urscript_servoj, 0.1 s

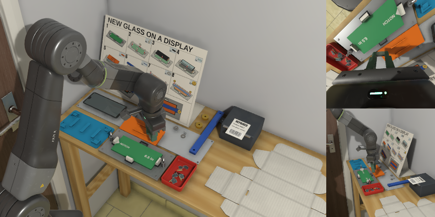R joints 38 36 92 4 48 22, 405 -340 61, 10 -1 -100, 89 45 9, 23. Torso joints 441. Camera -493 -339 1051, 72 -3 -69, -2 -100 2
servoj([0.6688, 0.6199, 1.6038, 0.0745, 0.8349, 0.3882])
rq_move(202)
set_torso([0.441])

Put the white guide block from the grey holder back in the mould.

servoj([0.6566, 0.6013, 1.6406, 0.0865, 0.7996, 0.2361])
rq_move(255)
